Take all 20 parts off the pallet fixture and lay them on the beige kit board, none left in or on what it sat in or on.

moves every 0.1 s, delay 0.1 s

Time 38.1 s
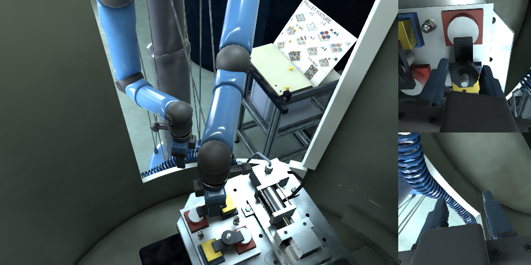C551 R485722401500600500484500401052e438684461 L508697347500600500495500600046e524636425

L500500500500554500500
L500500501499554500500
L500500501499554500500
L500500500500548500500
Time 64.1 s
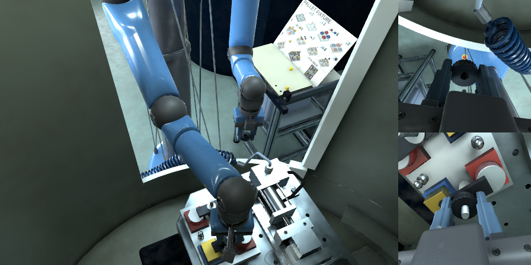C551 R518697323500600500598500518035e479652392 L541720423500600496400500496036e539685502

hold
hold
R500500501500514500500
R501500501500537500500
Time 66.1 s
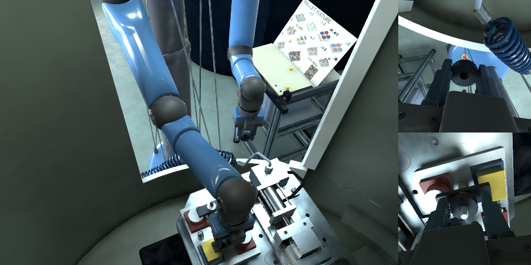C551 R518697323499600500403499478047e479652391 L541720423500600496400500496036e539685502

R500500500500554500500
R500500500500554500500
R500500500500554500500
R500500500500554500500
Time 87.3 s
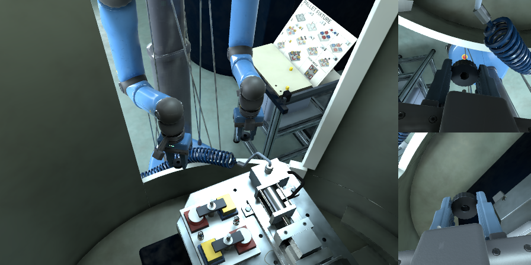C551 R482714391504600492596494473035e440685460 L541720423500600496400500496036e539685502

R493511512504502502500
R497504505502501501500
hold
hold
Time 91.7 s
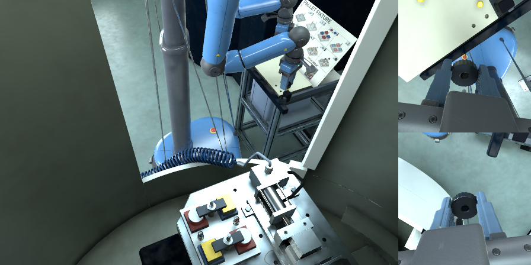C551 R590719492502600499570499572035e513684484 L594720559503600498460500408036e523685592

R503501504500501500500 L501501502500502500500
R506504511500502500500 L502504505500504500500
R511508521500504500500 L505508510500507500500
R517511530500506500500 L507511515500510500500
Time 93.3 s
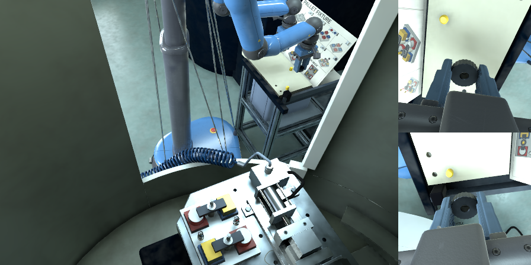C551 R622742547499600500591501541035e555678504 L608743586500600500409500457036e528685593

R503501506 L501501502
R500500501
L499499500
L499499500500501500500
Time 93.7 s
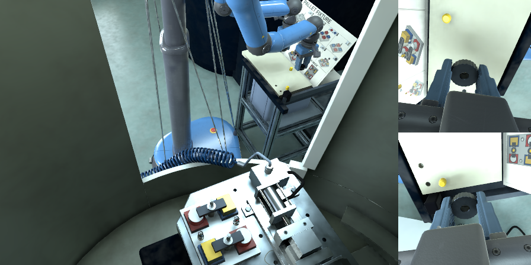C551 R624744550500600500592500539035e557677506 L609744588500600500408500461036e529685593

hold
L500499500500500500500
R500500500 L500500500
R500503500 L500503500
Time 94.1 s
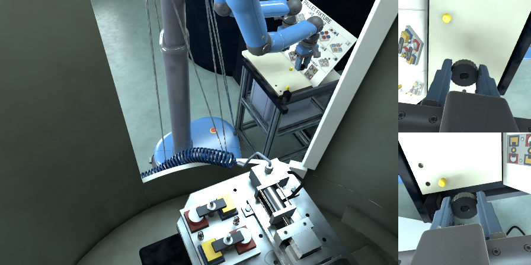C551 R624744550500600500592500539035e557677506 L609744588500600500408500461036e529685593

R500509500 L500509500
R500518500 L500518500
R500525500501500500500 L500525500
R500530500 L500530500
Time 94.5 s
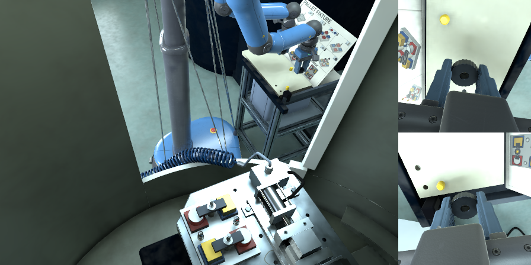C551 R624750550500600500592500539035e558676507 L609750588500600500408500461036e529685593

R500532500 L500532500
R500530500 L499531500
R499528500 L499528500
R499522500 L500521500
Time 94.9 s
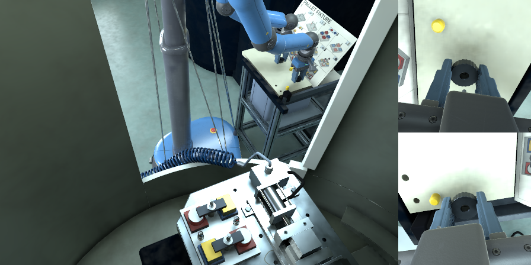C551 R624764550500600500592500539035e562674509 L609765588500600500408500461036e532684593

R500515500 L500515500
R500509500 L499510499
R499506500 L499507499
R500503500
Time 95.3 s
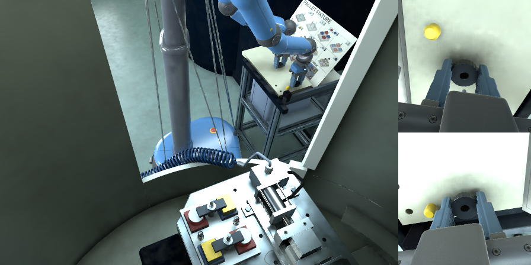C551 R624771550500600500592500539035e566671512 L609771588500600500408500461036e534684592

hold
hold
hold
R500502500500500500515 L500501501500500500514
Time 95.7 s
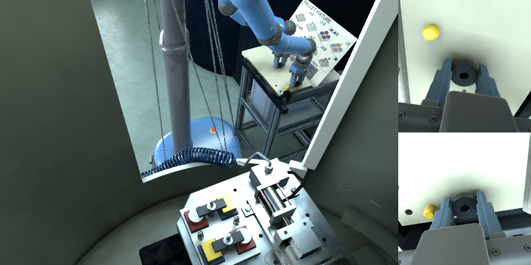C551 R624771551500600500592500539035e567670513 L609772588500600500408500461036e534684592

hold
hold
hold
L501500500
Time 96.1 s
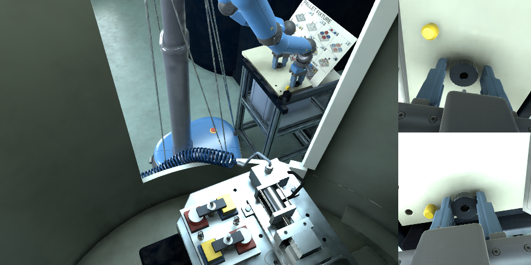C551 R624771551500600500592500539040e567670513 L608772588500600500408500461050e534684592

hold
R499498499 L500498499
R499494499 L500494500
R499488499 L499489500
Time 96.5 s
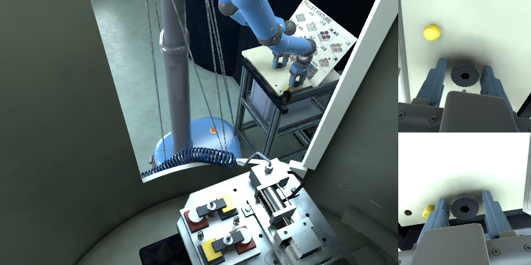C551 R624771550500600500592500539050e567671513 L609771588500600500408500461050e534684592

R497478495500502500500 L499485499
R492470489500504500500 L498481496500499500500
R484469478500507500500 L495477490500498500500
R478471468500509501489 L491473483500498500488
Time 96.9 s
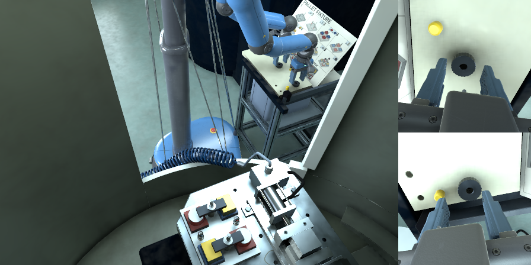C551 R622761547500600501594499535050e559676507 L608764587500600500408500460050e531684592

R475471463500511501500 L487467477500497500500
R474470462499512500500 L486461473500496500500
R474471461499512500500 L485459472499496500500
R474471462500512501500 L485459472499497500500
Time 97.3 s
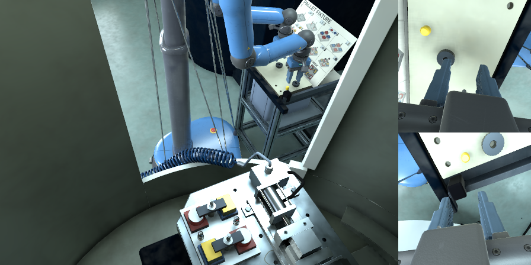C551 R610747531501600500598499518039e542683494 L603748576501600500410501456038e525685592

R474471463499512501500 L486459471499497500500
R475471462499511501500 L486459471500496500500
R475471462499511501500 L486463474500496501500
R475471462499512501500 L488468478499497501500
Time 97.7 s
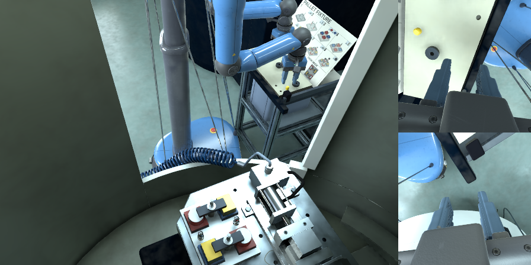C551 R599734514500600501600500501039e527685486 L596730564502600500413502451038e521685593

R477474466500511500500 L492478484499498500500
R480478471500509500500 L496487491
R486484480499506501500 L498494496
R492490488499504501500
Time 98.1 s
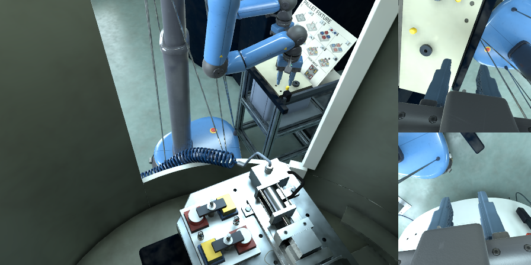C551 R590723500500600501599500486039e515684483 L593721558502600499414501449038e523685592

R496496494
R499499498
hold
L500499500
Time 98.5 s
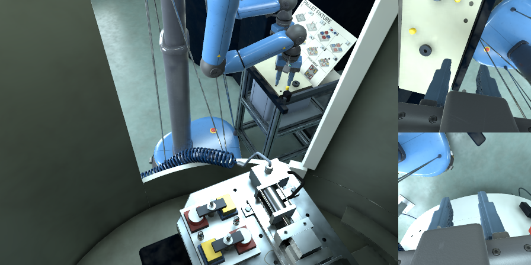C551 R588721498500600500599500483039e513684483 L593721558502600499414501449038e523685592

hold
B500499496
B500496489
B500493480
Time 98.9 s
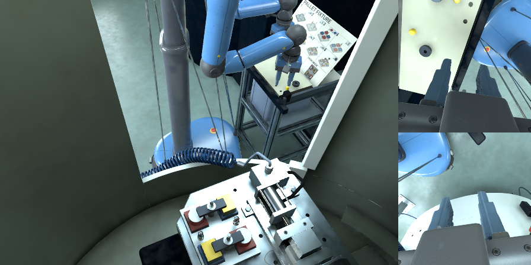C551 R588721497500600500598500482039e513684483 L593721557502600499414501450038e523685592

B501491471
B501489463
B500486456
B500483448
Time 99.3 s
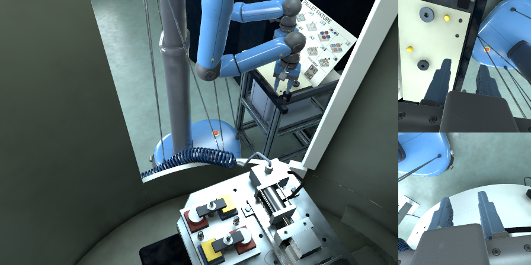C551 R584721484499600500596501473039e508684478 L595721544502600499409501458038e528685586

B500481442
B500480436
B500478431
B500477427
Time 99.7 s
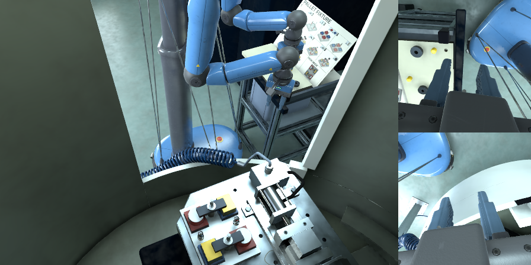C551 R572721462500600500590501455039e497684470 L594721518501600499403501476038e536685573

B500476424
B500475422
B500474420
B500475420
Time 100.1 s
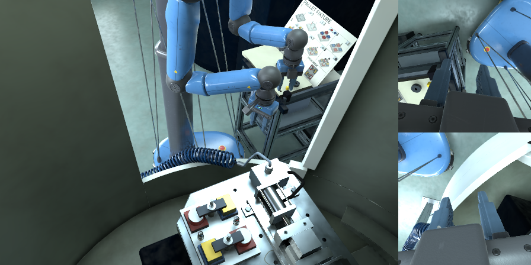C551 R552721437500600500576501435039e482684463 L587721486501600498400501500038e543685553

B500475421
B500475423
B500476426
B500478429
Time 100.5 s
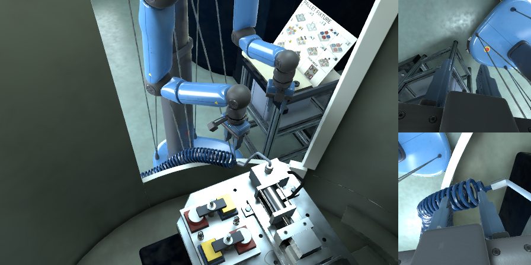C551 R526721416500600501558501419039e464684459 L571721456501600498403501524038e546685532

B500479432
B500480438
B500482445
B500485451
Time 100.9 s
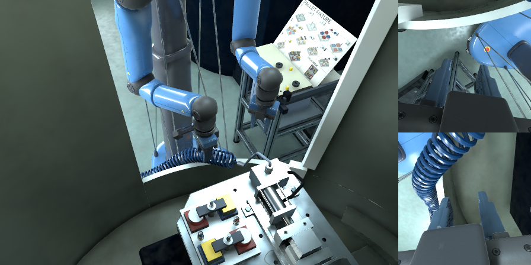C551 R501721405500600501541501409039e448684459 L553721434500600498410501543038e544685514

B500487459
B501489467
B501492475
B500495483
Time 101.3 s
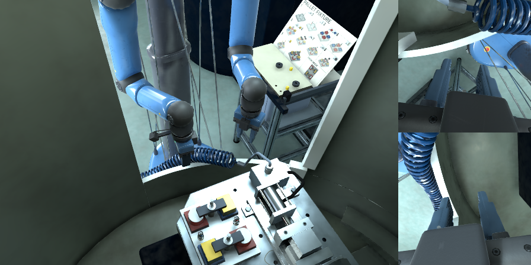C551 R485721401500600501530501405039e438684461 L541721424500600498416501554038e540685503

B500498492
hold
hold
hold
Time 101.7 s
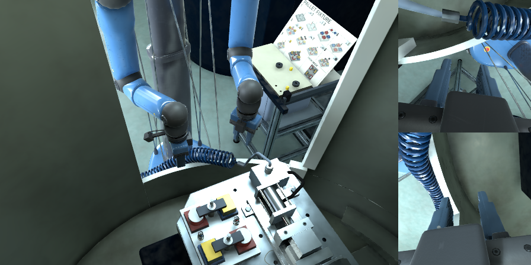C551 R482721401500600501528501404039e436684462 L539721422500600498417501556038e539685500

hold
hold
L497497496
L494494491499499500500
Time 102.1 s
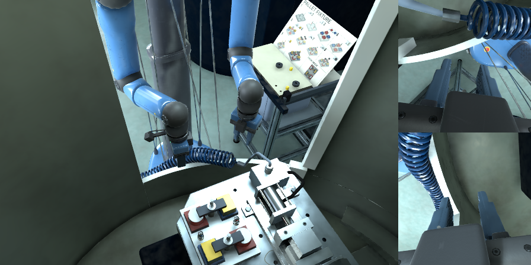C551 R483721401500600501528501404039e436684462 L539721422500600498417501556038e539685500

L490489483498498500500
L485485475496498500500
L480481467495498501500
L477478462494497502500
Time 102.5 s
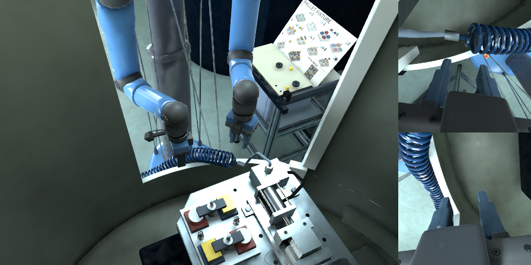C551 R483721401500600500528500404039e436684462 L533716413500600493415504553038e539685493

L476475460494497502500
L475475460495497502500
L476476460496497502500
L477476461497497502500
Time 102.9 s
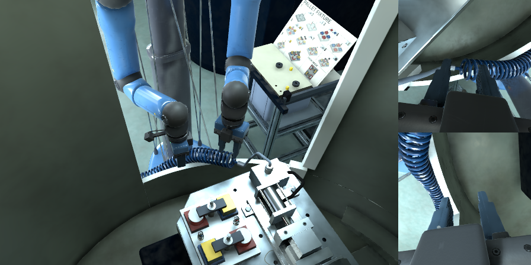C551 R483721401500600501528500404039e436684462 L522705395498599486413505549038e536681477

L479477460498497501500
L482478458500497501500
L485479457503497500500
L488481456506497500500
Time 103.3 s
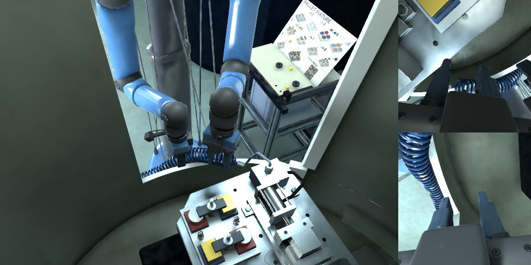C551 R483721401500600500528500404039e436684462 L513695377497599485411504545038e530673459

L491483456508497499500
L493485458509497498500
L495488460507497499500
L496493461504497500500
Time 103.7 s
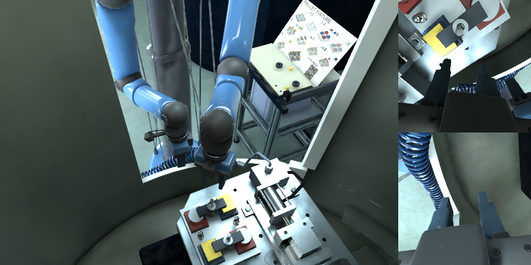C551 R483721401500600500528500404039e436684462 L509688357500600498409501541038e525655436

L497507471501498500500
L498523485
L500529495
L501525499
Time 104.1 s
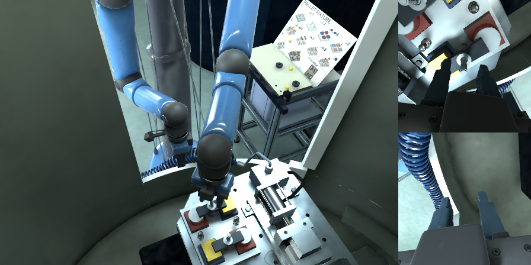C551 R483721401500600501528501404039e436684462 L508693347500600501408500538038e524639425

L501517501
L500510501
L500505500
hold
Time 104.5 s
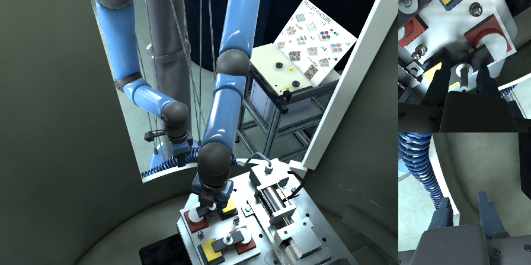C551 R483721401500600501528501404039e436684462 L508700347500600500408500538038e524640425

hold
hold
hold
L500501500
hold
hold
L500501500500500500473
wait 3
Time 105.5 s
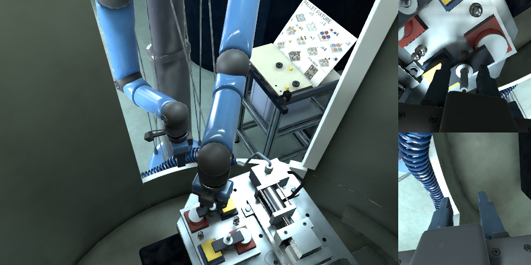C551 R483721401500600501528500404039e436684462 L508700347500600500408500538038e524640425

hold
hold
L500500500
L500495500
L500488500
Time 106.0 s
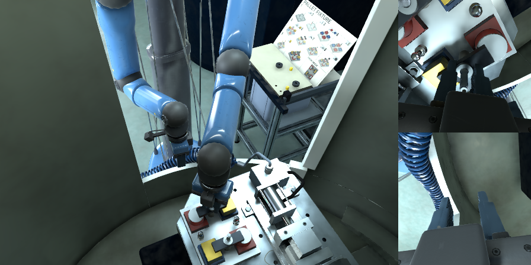C551 R483721401500600501528501404039e436684462 L508700347500600500408500538023e524640425

L500479500
L500474500
L500475500
L500480502
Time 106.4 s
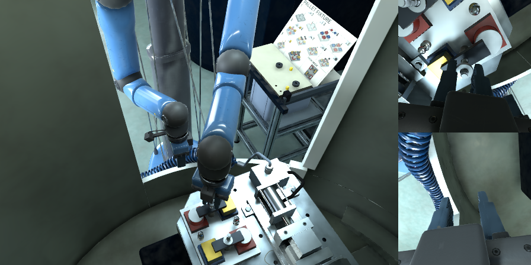C551 R483721401500600501528501404039e436684462 L508692347500600500408500538023e524640425

L501487509
L503495518
L505504529499501500500
L506511538496502501500
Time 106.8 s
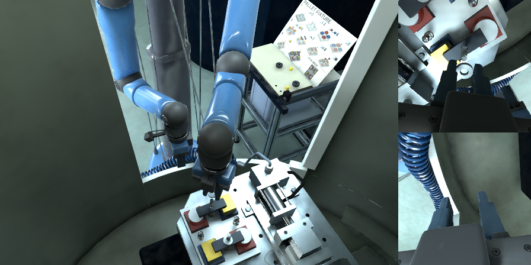C551 R483721400500600501528501404039e436684462 L509686352500600499408500539023e525649431

L506515543492502501500
R501498500 L508517546491502502500
R502495496499501499500 L511518546492502501500
R505491490497503498500 L514519544494502501500
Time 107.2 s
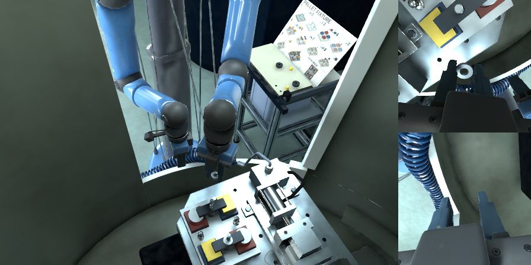C551 R483721400500600501528501404039e437684462 L511692369498599489409503541023e528666447

R509484482495505496500 L517521543497502500500
R513477474493507494500 L520522542500502499500
R516470467491509493500 L522523540502502499500
R518466463490509493500 L524524539503502498500
